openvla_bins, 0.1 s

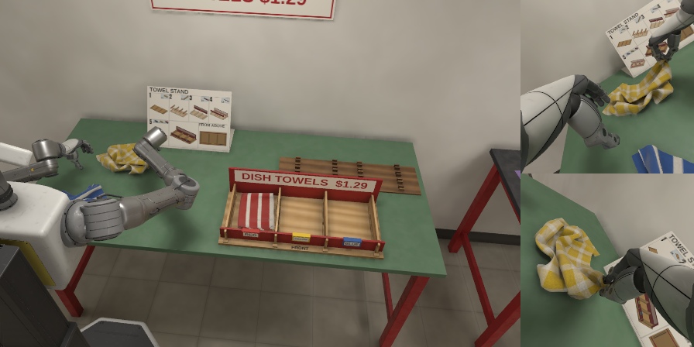R -504 -101 1924, 3 57 82, -54 -68 50, 0, tips 18 46 134, 27 57 137, 6 45 132, -11 52 131. L -769 -64 1795, 15 56 82, -17 83 -54, 69, tips 12 -8 134, 25 -93 135, 6 -94 135, -12 -94 132. Base. Camera 1363, 1 -72 -70

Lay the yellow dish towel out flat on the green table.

130 129 127 128 128 128 0 128 128 128 128 128 128 128 128 128 128 128 128 128 128 128 128 128 128 170 128 128 128 128 128 128 128 128 128 128 128 128 128 128 128
